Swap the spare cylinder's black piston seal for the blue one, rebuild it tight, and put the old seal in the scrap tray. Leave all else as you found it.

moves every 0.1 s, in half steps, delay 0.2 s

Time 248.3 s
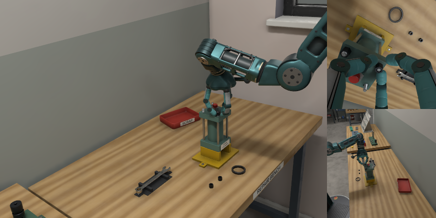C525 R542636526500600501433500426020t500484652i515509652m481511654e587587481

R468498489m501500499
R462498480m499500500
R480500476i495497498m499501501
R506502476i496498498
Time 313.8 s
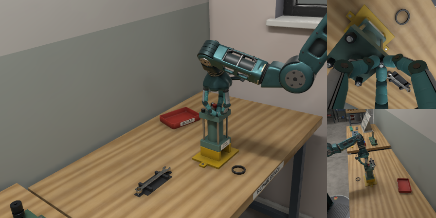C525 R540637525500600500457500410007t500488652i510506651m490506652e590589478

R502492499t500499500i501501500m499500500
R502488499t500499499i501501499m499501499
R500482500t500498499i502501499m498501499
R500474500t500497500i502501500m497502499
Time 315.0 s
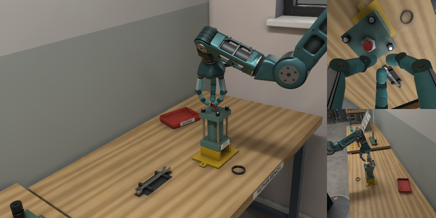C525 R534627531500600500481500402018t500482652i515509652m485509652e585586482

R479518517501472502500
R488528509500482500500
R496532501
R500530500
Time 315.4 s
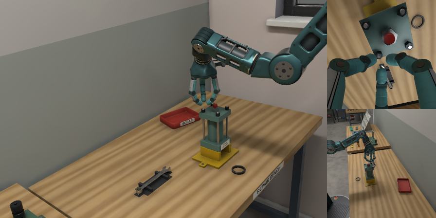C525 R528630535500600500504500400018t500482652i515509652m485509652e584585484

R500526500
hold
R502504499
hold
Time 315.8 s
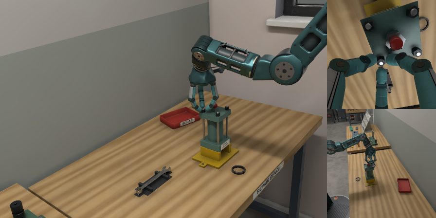C525 R528635535501600500505500400018t500482652i515509652m485509652e584585483

hold
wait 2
R500502500
R498502501
hold
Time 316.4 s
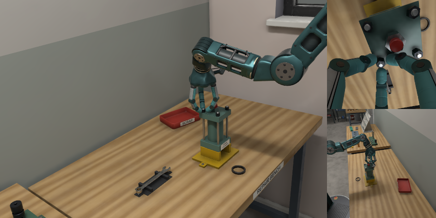C525 R528636535500600500505500400018t500482652i515509652m485509652e585585483

R500500500
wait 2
Rt500505500i496498500m503498500
hold
Rt500505500i496498500
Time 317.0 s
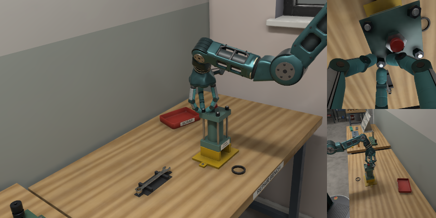C525 R528636535500600500505500400018t500482652i515509652m485509652e585585483

Rt500499500i496497500m503498501
Rt500499500i499500500m504498501
Rt500507497i492496496m506496497
Rt500520490i477487484m521488484
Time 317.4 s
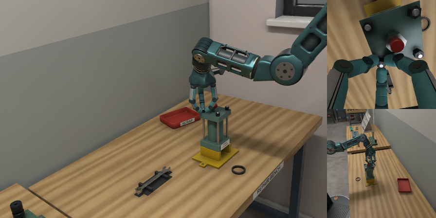C525 R528636535500600500505500400012t500485653i512507653m488507653e585585483

Rt500525485i471483477m528484477
R500500500500520500500m526485479
R500498500500556500500
R500498500500582500500
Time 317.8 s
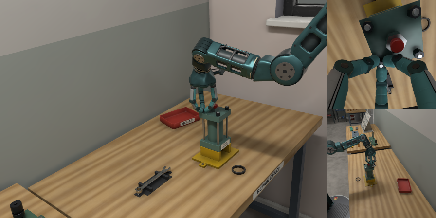C525 R528637535500600500503500400007t500488652i510506652m490506652e584585483

R500498500500590500500t500524485i471484476m527484477
R500498500500588500500t500527482i468482472m530483473
R500498500500588500500t500529480i465480468m533481470
R500496500502570499500t500531479i464480466m534481468
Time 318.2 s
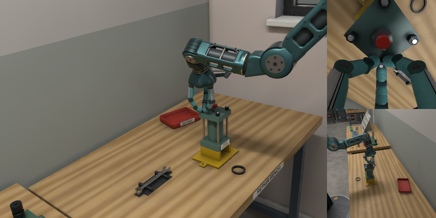C525 R528637535500600500446500416006t500488652i510506652m490506651e575577488

R500496500502534499500
R500496500500508500500t500528480i466481469m532482471
Rt500523485i472484477m526485479
Rt500522487i473485479m525486481
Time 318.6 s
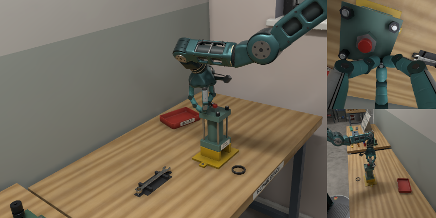C525 R528637535500600501418501443006t500488652i510506652m490506651e570571491

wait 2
R500494500
hold
Rt500524485i471484477m527485479
Rt500527482i468483472m530484475
Rt500530479i465481467m533482470
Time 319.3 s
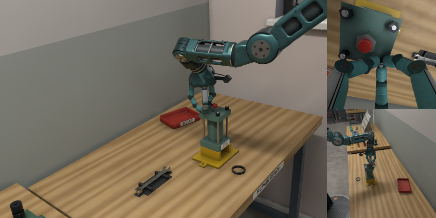C525 R528637535500600500418500443006t500488652i510506652m490506651e570571491

Rt500524484i470484476m528485478
Rt500509496i489494494m510494494
R500492500t500499500i501500500m499500500
Rt500498500m499501500
R500492500t500498499i501501499m499501499
R501488497t500498499i501501499m498501499
R502484499t500498500i502501500m497501500
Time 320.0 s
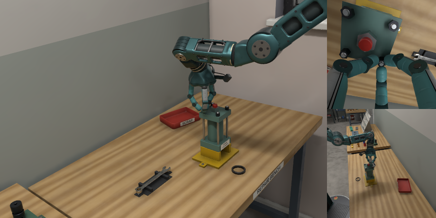C525 R528635535500600500418500443011t500486652i512507652m489507651e570571491

R502476499t500498501i503502501m497502501
R502470499500498500500t500498500
R506470500500486500500t500498500i502501500m498501501
R511474500500474500500t500499500
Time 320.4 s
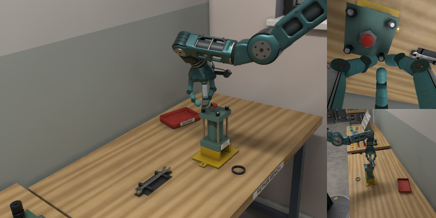C525 R528630535500600500418500442016t500483652i514508652m486508652e570572491

R518478502500468500500
R525484503499466498500
R529488503500464500500
R531492503500464500500
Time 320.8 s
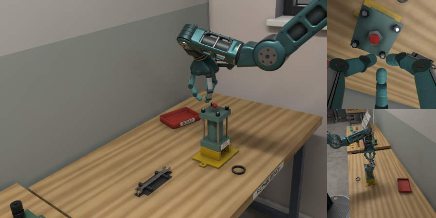C525 R531625535500600500431500428018t500482652i515509652m485509652e574576489

R531496503500466500500
R532498505500466500500
R533500502500464500500
R531502503500464500500
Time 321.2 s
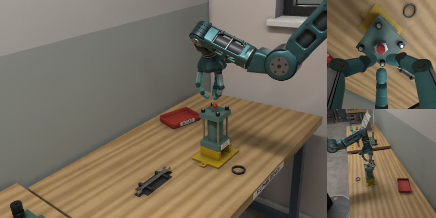C525 R539624536500600500455500411019t500482652i515509652m485509652e584584485

R531504503500466500500
R531508503500466500500
R529512503500464500500
R525516503500464500500
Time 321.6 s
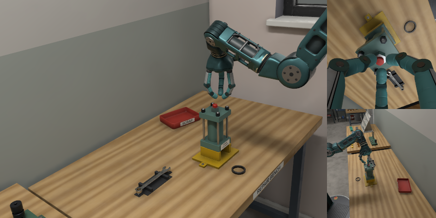C525 R545624536500600500477500403019t500482652i515509652m485509652e590588483

R520520501500468500500
R513524501500472500500
R507530502500482500500
R502534499
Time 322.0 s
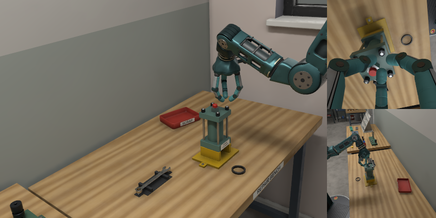C525 R550629537500600500505500400019t500482652i515509652m485509652e599592480

R499532498
R498524501
R500512500
R502504499
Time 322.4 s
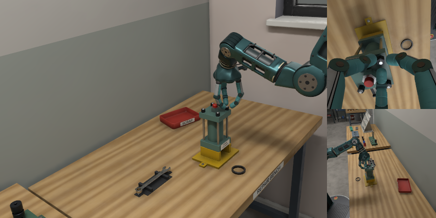C525 R550635537500600500508500400019t500482652i515509652m485509652e601593479

R500500500
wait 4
R500502500
hold
hold
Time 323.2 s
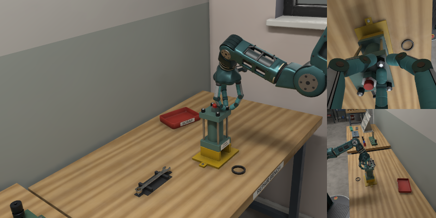C525 R550636537500600500508500400019t500482652i515509652m485509652e601593478

hold
Rt500504500i496498500m504498500
hold
Rt500504500m504498500
Rt500499500i496498500m504498500
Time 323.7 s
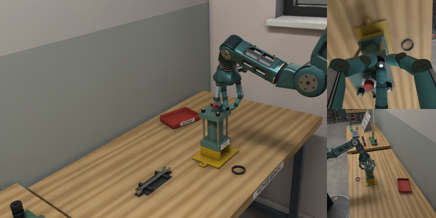C525 R550636537500600500508500400014t500485652i513508652m487508652e601593478

Rt500506497i493496496m507496496
Rt500518490i478487485m522487484
Rt500528482i468481472m533481471
Rm531482473
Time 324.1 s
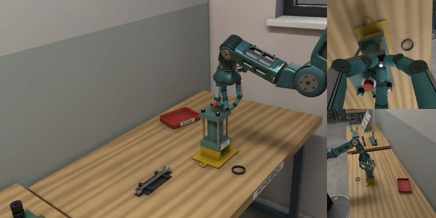C525 R550636537500600500508500400009t500486652i510506652m489506652e601593478

R501498502500520500500
R500498500500558500500t500526483i469482473m531482473
R500498500500584500500i469482472m532481472
R500498500500592500500t500528481i467481469m534480469
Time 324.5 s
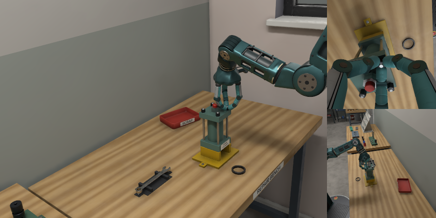C525 R550637537500600500496500400006t500488651i510506651m490506651e600593479

R498500505502594499500t500531478i469482471m534480467
R498508505499596496500t500528481m532482469
R500508506497574497500i470483471
R502508506497536499500
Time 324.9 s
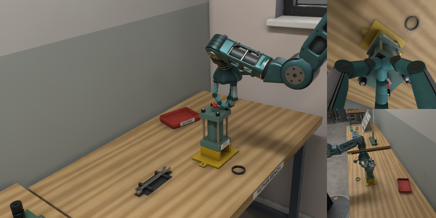C525 R550635536499600501428500431000t500491649i506503649m493504650e589587485

hold
hold
Rt500524483i470483472m531482470
R502506506t500517489i478487482m524486480
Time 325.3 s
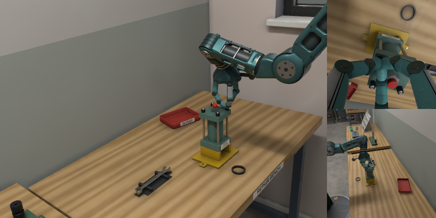C525 R550635537499600501418500443000t500491649i506503649m493504650e587586487

Rt500503498i495497496m507496495
R502506506499494498500t500492503i508505503m493504502
R502508506500462500500t500490504i510506504m491505503
R503510503498426501500t500488504i511507504m489506503
R504510499498408501500t500491503i510506504m494503502
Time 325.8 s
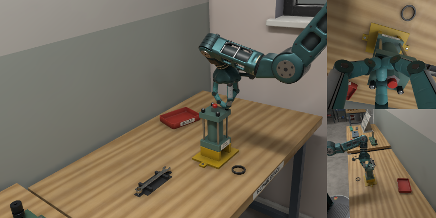C525 R550635537500600501420500439003t500490650i508505649m491505650e588586486

R500504496500404500500t500498500
R498504490499404498500t500502499i500500501m495503502
R495506487501410497500t500503499i497498499m494504502
R496508491502442499500m493504503
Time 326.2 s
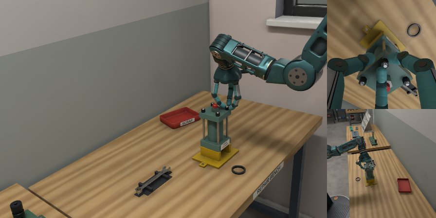C525 R551636539499600500465499406021t500479653i519511653m488507651e595591482

R497504499502478499500m497502502
R501500504m501500500
hold
Rm502499499
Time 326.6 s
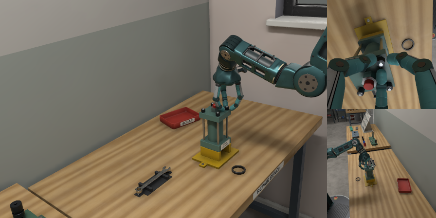C525 R550636537500600500507500400022t500482652i516509653m482510653e601593478

Rt500502500i497498500m504498499
Rt500505500i495497500m505497500
hold
Rt500505500i495497500m504497500
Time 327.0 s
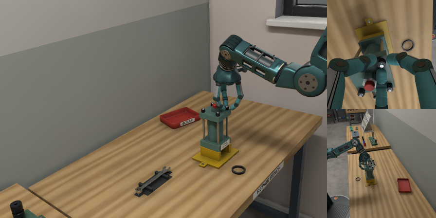C525 R550636537500600500508500400019t500482652i516509653m484509653e601593478

Rt500499500i499500500m505497500
Rt500506497i491495495m509495495
Rt500518489i476486483m524486483
Rt500524485i470483476m529483475
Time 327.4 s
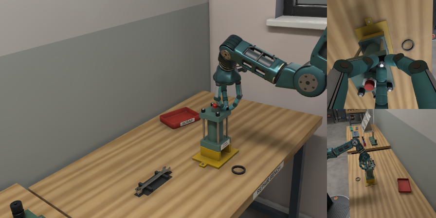C525 R550636537500600500508500400012t500485653i513507654m488507654e601593478

Ri472484478m527484478
R501498502501510502500t500522488
R501498502501520502500t500521488
R500498500500522500500
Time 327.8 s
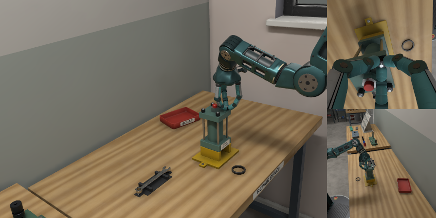C525 R550637537500600500508500400007t500488651i510506652m490506652e601593478

R500498500499522498500
R500500500500492500500t500521487
hold
hold
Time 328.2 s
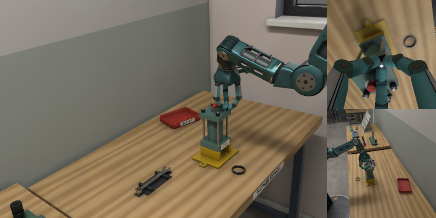C525 R550637537500600500492500400007t500488651i511506652m490506652e599593479

hold
hold
hold
Rt500515492i480488487m520489487
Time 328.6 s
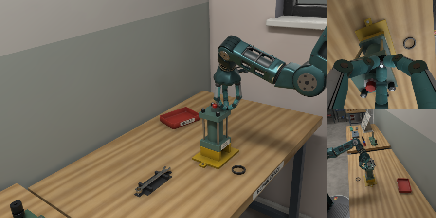C525 R550637537500600500500500400007t500488651i511506652m490506652e600593479

R500498500t500505498i494496497m506496497
R500496500t500499500i501500500m499500500
R500494500t500499500
R500488500t500498499i501501499m499501499
R500482500t500498499i501501499m499501499
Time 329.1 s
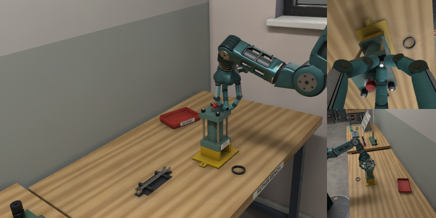C525 R550636537500600500500500400011t500486652i513507653m488507653e600593479

R502474499i502501500m498501500
R497466499m497502500
R476460499500498500500t500498501i502501501m497502501
R451460496
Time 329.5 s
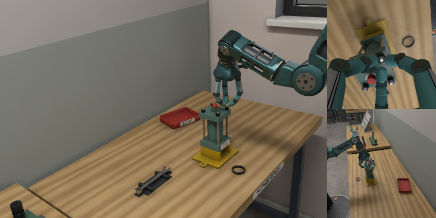C525 R550631537499600500500500400014t500484651i514508652m487507652e599593479

R429474494499496498500t500498501
R417494492
R425520491500496500500
R443536492
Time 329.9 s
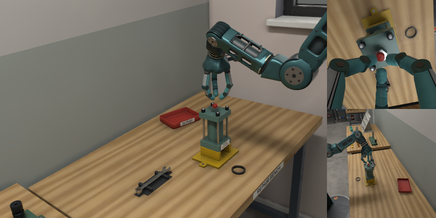C525 R536625536500600500502500400018t500482652i515509653m485509652e588587483

R471540497
R494538500
R502532499
R502524499
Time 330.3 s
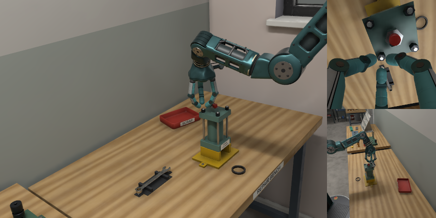C525 R528633535500600500504500400018t500482652i515509653m485509653e584585483

R500514500500498500500
hold
hold
Ri501501500
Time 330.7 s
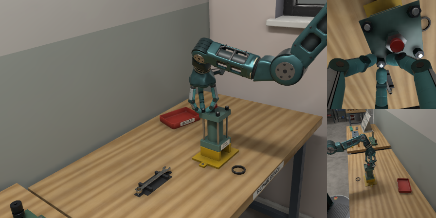C525 R528637535500600500504500400018t500482652i515509653m485509653e585585483

Rt500502500i497498500m503499500
Rt500504500i495497500m504497500
Rt500504500
Rt500504501i495497500m505497500
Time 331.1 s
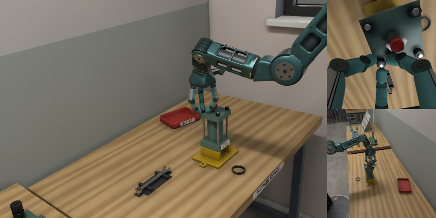C525 R528636535500600500504500400015t500484652i513508653m487508653e585585483

Rt500504500i499500499m505497499
Rt500506497i491495495m508495495
Rt500518489i476486482m523487483
Rt500523485i470483476m528484477
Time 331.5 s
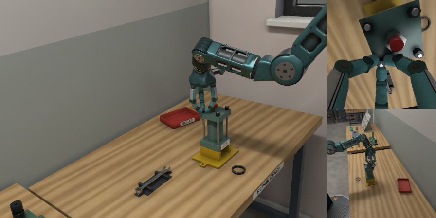C525 R528636535500600500504500400009t500487653i511507653m489506653e585585483

R500500500500506500500t500522486i471483477
R500498500500528500500t500521487
R500498500500552500500i472484478
R500498500500564500500
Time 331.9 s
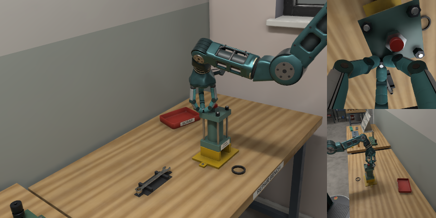C525 R528637535500600500495500400006t500488652i510506652m490506652e583584484

R500498500500568500500
R500498500500568500500
R500498500500566500500
R500498500500566500500
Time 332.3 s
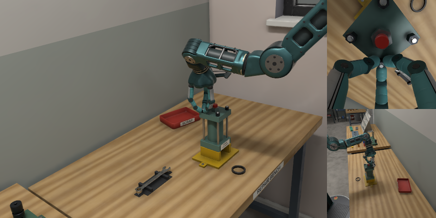C525 R528637535500600500453500412006t500488652i510506652m490506652e578580486

R500498500500562500500
R500498500500540500500
hold
hold
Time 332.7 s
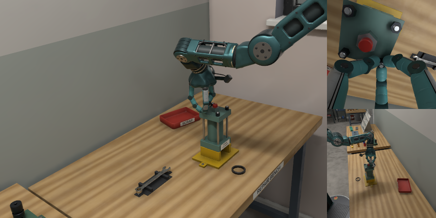C525 R528637535500600500419500442006t500488652i510506652m490506652e571572491

hold
R500496500t500511494i485491491m515492491
R500494500t500499500i499500500m501500500
Ri501500500m499500500
R500498500500494500500t500499500i501501500m499501500
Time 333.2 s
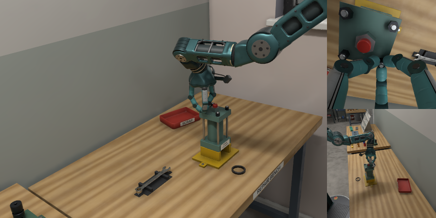C525 R528637535500600500417500444007t500488652i510506652m490506652e570571492

R500500500500462500500t500499499i501501499m499501499
R502502499500428500500t500498499i501501499m498501499
R502502499500412500500t500497500i502501499
R502500499500410500500t500498500m498501500
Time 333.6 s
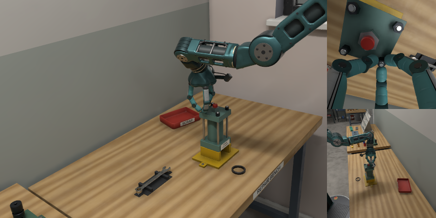C525 R528636535500600500430500429012t500485652i513507653m488507652e571573490

R502500499500410500500
R502502499501416502500m498501500
R501500502501448502500i501501500
R501500502t500500501m499501501
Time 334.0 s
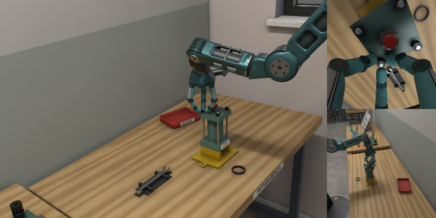C525 R528636535500600500490500401017t500483652i514508652m486508652e581583484

Rt500499501i501501501
hold
hold
hold
